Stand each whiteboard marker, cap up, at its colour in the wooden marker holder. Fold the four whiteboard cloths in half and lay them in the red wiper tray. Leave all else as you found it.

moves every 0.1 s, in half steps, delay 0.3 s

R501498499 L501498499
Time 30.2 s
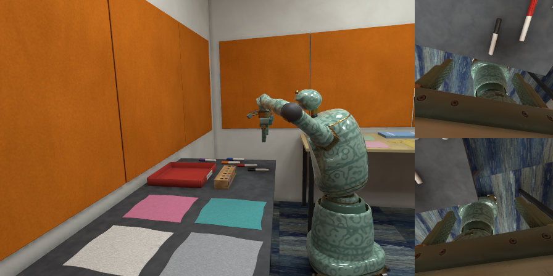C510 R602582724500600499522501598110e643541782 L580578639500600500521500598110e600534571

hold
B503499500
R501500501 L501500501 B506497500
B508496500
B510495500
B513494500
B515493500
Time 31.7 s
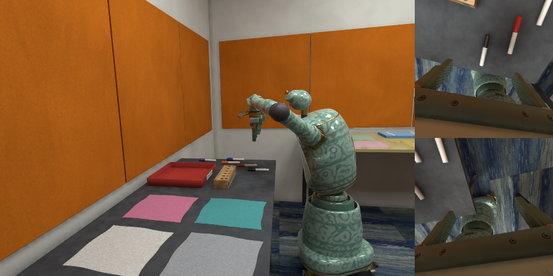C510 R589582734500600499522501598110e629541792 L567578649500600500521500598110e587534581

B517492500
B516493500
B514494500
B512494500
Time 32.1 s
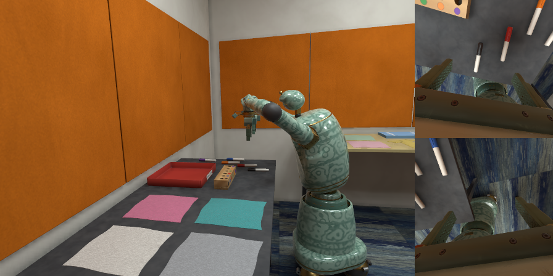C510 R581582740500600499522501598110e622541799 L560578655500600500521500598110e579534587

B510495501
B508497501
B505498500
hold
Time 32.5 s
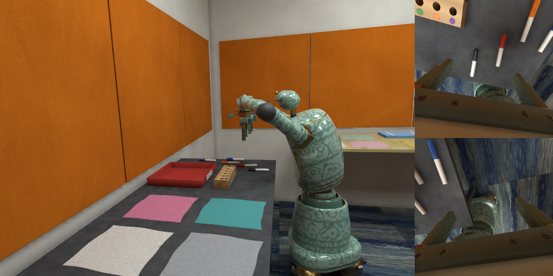C510 R576582744500600499522501598110e616541803 L554578660500600500521500598110e574534591

hold
hold
hold
hold
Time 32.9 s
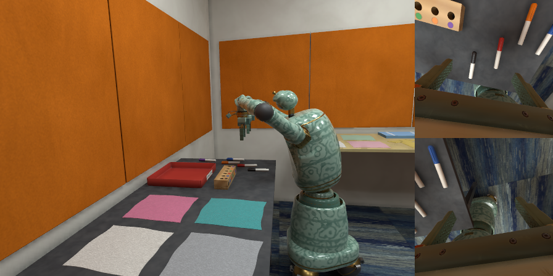C510 R573582746500600499522501598110e614541804 L552579661500600500521500598110e572534593

hold
L503506497500500500496
L504516496500500500483
L508528491
L513542487499502499480
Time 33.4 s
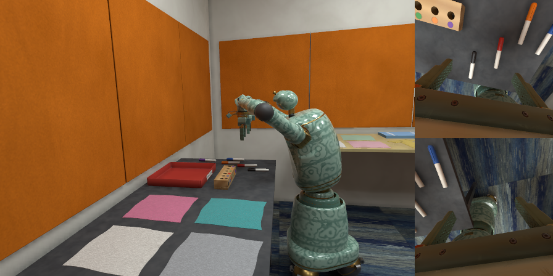C510 R574582745500600499522501598110e614541804 L552578661500600500521500598110e572534593

L517560483499502496500
L524572479499502493486
L532574476499502490500
L538570476496500484491
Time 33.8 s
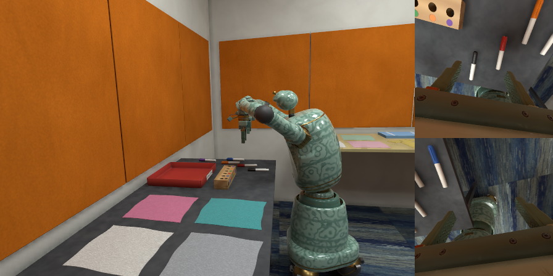C510 R574582745500600499522501598110e614541804 L554585659500600500521500598072e571537590

L540560477494500477500
L540550480494500472495
L538538482493498470500
L535528484493498470500
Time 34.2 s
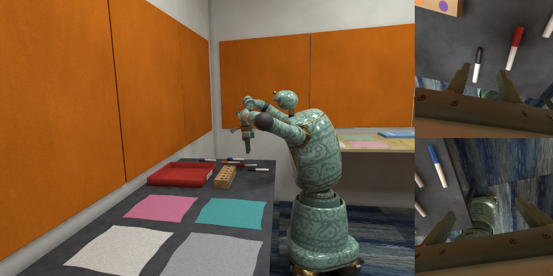C510 R574582745500600499522501598110e614541804 L560601654508600498522500597050e570546585

L530520487494500475500
L523512491494500480500
L514506494496498487500
L508502497499500493500
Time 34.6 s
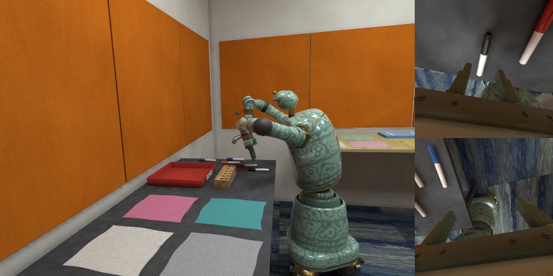C510 R574582745500600499522501598110e614541804 L568611650530595493521500598045e568551584

hold
L503500500
hold
hold
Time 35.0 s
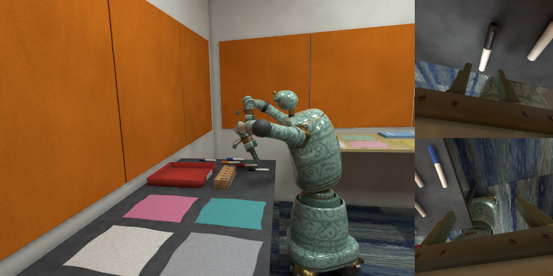C510 R574582745500600499522501598110e614541804 L572613649541591491521500598045e567553585

L500508500500498500497
L500520500500498500493
L501538501500498500500
L500550503500496500500
L500544503
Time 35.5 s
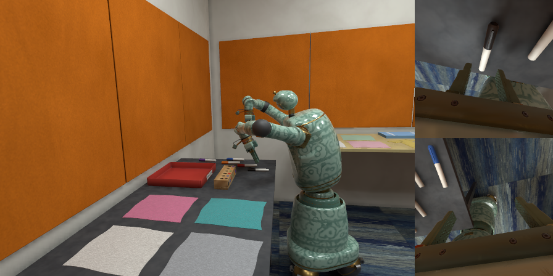C510 R574582745500600499522501598110e614541804 L572614649541591491521500598042e567554585

L500528500500498500500
hold
L501500499501500501497
L501500501501500501497
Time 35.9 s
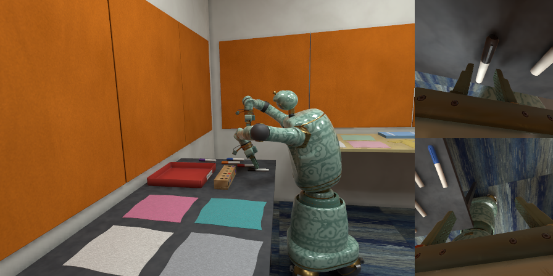C510 R573582745500600499522501598110e614541804 L572623650542591492519500598038e564559586

L501500501
hold
L501498499
hold
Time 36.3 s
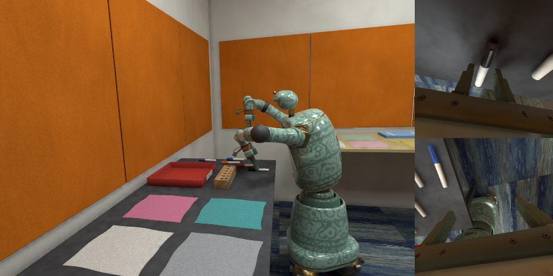C510 R574582745500600499522501598110e614541804 L572625650541591492518500598035e564560585

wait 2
L500502500
L500504500
L500506500
L503506500
L503504500
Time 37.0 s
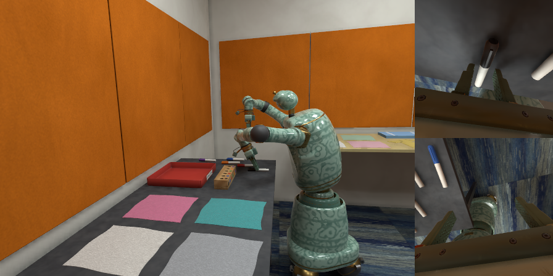C510 R574582745500600499522501598110e614541804 L572625650541591493518500598035e564560585

L500504500
L500504500
hold
L503502500
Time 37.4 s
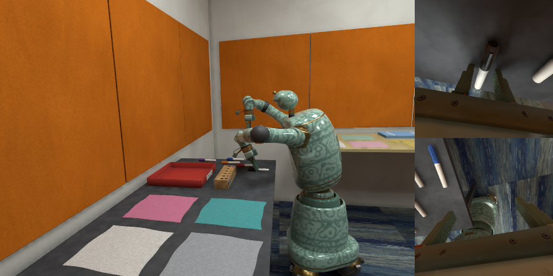C510 R574582745500600499522501598110e614541804 L572626650541591492518500598035e564561585

L501504499
L500498500
hold
hold
L503500500
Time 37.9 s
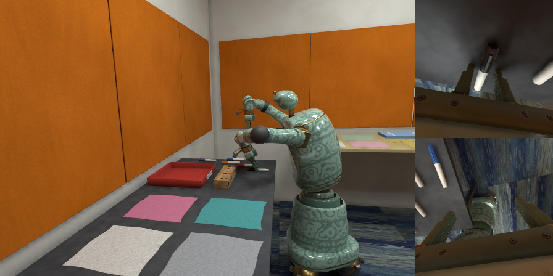C510 R574582745500600499522501598110e614541804 L572627650541591492518500598034e564561585

hold
hold
L501498499500500500495
L501496499500500500465
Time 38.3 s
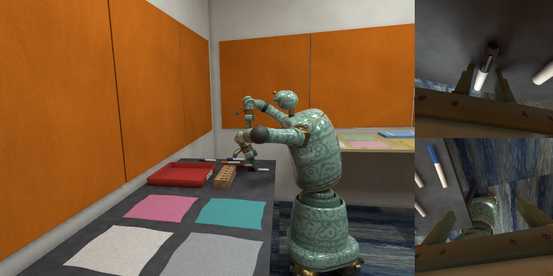C510 R574582745500600499522501598110e614541804 L572627650541591492518500598035e564561585

hold
hold
hold
hold
hold
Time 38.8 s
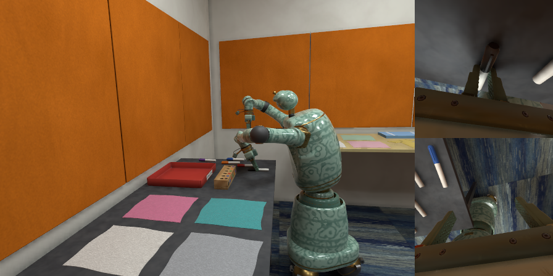C510 R574582745500600499522501598110e614541804 L572627650541591492518500598016e564561585

L500492500
L499484499500500503500
L497470497500500506500
L494456494501500507500
L487444487501502513500
L482438482503502520500
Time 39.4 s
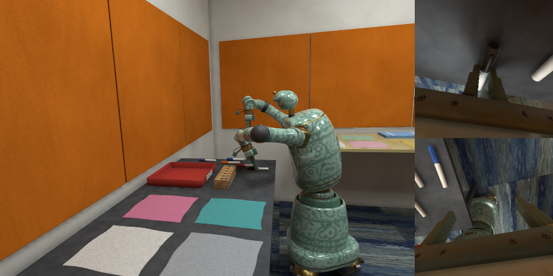C510 R574582745500600499522501598110e614541804 L571624649540591493518500598016e565560585

L476442476504500524500
L472450469504500527500
L469460463504502527500
L469466460506502528500
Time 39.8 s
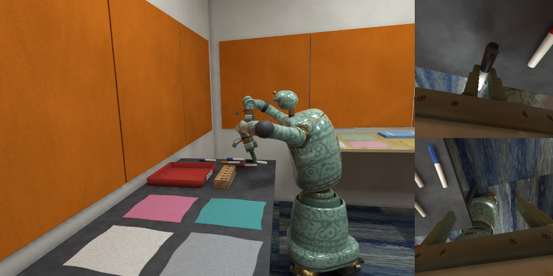C510 R574582745500600499522501598110e614541804 L568612646528596495519500598016e569554581

L469470460506500528500
L469474460506500528500
L465476459504500530500
L465478459504500530500
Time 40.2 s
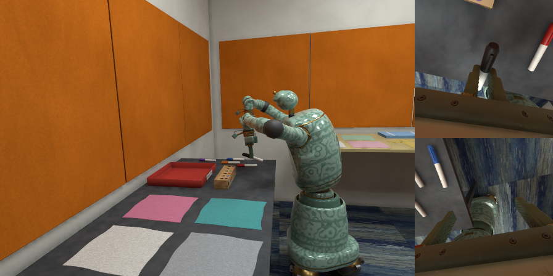C510 R574582745500600499522501598110e614541804 L561603638507600499519500598016e579553572

L465480456506502528500
L466482458506502528500
L466486458506500528500
L465488459506500528500
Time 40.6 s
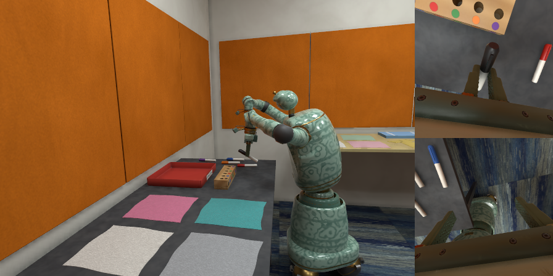C510 R574582745500600499522501598110e614541804 L554599630488599502519500598016e588558563

L463490458507500530500
L463492458507502530500
L465494456506502528500
L463494455506500528500
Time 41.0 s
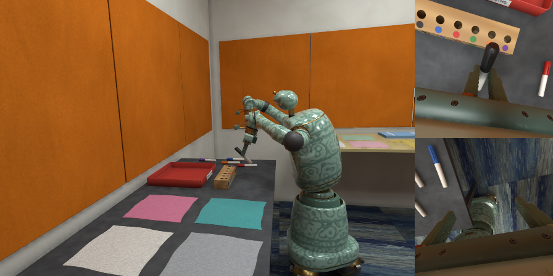C510 R574582745500600499522501598110e614541804 L545595619464593507520500598016e598566557

L460496455507500530500
L460496455507500530500
L460494455507500530500
L460494455507500530500
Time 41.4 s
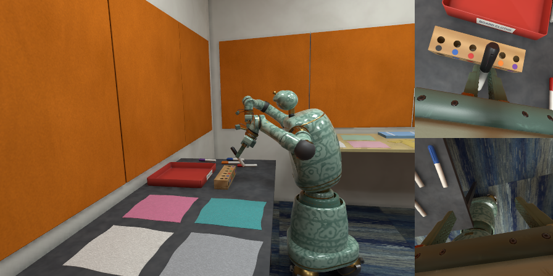C510 R574582745500600499522501598110e614541804 L537595609445583512521500598016e609576552

L460494455507500530500
L459494453507500530500
L457498452507502530500
L459498453507502530500
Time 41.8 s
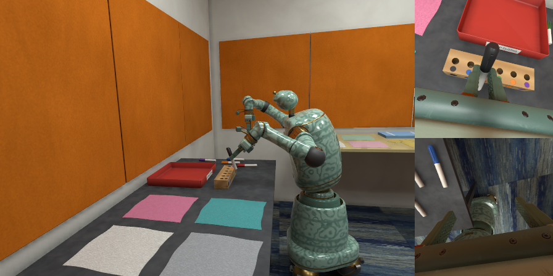C510 R574582745500600499522501598110e614541804 L528594598428568516521500598016e620584551

L465498459506500525500
L473500468504500518500
L482500479504500513500
L490498487503500508500
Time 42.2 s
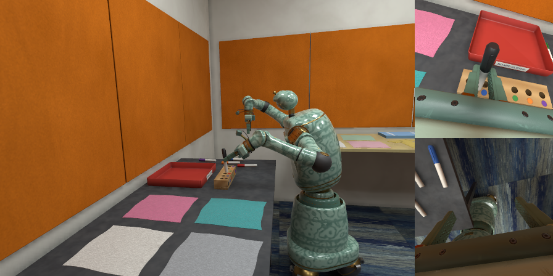C510 R574582745500600499522501598110e614541804 L519594588416550519522500598016e627590552

L497498494
hold
hold
hold
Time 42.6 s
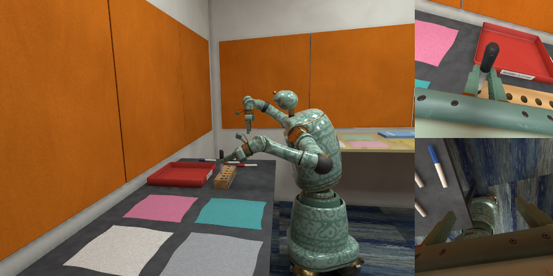C510 R574582745500600499522501598110e614541804 L515594583412543520522500597016e629593552

hold
L501498501
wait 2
L501504501
L501512501
L501516499
L501514499
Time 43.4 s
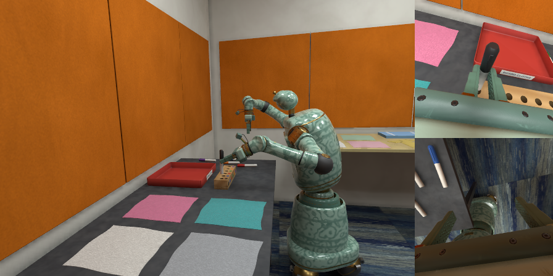C510 R574582745500600499522501598110e614541804 L515594584412542520522500597016e629593552

L503508500
hold
L500500500
hold
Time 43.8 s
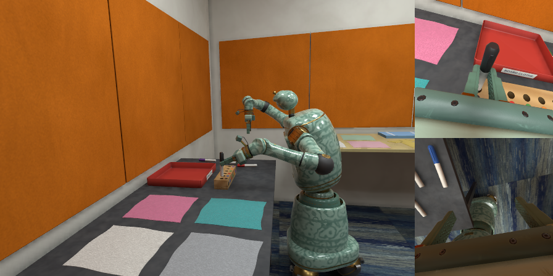C510 R574582745500600499522501598110e614541804 L515597584412542520522500597016e630593552

hold
L500500500
L499504501
L497506503
L499506501
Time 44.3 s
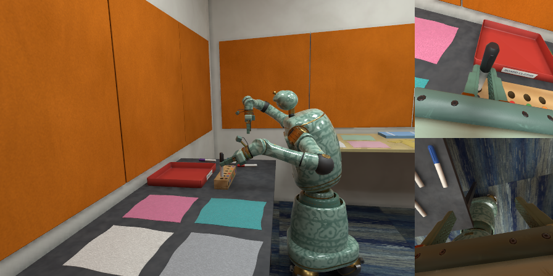C510 R574582745500600499522501598110e614541804 L515598584412542520522500597016e630593552

L500508500
L500508500
L500506500
L503504500
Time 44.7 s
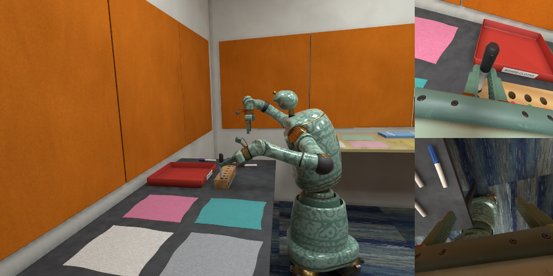C510 R574582745500600499522501598110e614541804 L515599584412542520522500597016e630593552

L503504500
L500506500
L500506500
L501508499
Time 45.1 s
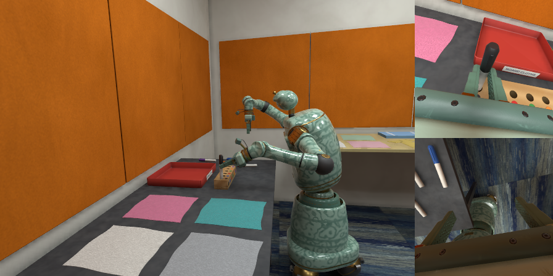C510 R574582745500600499522501598110e614541804 L515601584412542520522500597016e630593552

L503508500
L501510501
L500510500
L500510500e503488497
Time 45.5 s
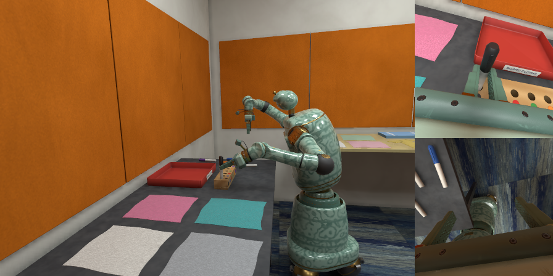C510 R574582745500600499522501598110e614541804 L515602584412542520522500597016e630593552

L503510500e501490499
L503508500
L500510500
L500510500
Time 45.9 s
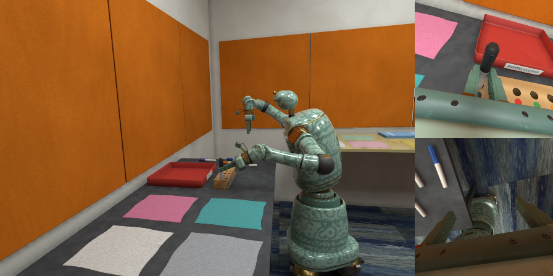C510 R574582745500600499522501598110e614541804 L514605584412542520522500597016e631593552

L501510499
L501510499
L501510501
L501510501
